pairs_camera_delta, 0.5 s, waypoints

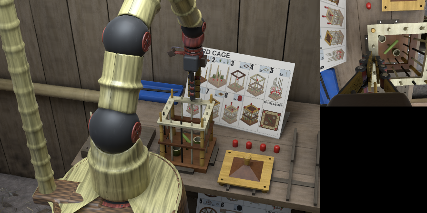R 123 -46 1844, 4 83 56, -28 55 -79, 5. Base. Camera 1261, -4 -81 -58

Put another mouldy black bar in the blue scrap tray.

position x=+0 y=+5 z=+3 rotation rx=+0.1 ry=+0.2 rz=-0.3 grip=+12 | base forward=+0 left=+0 turn_left=+0.0
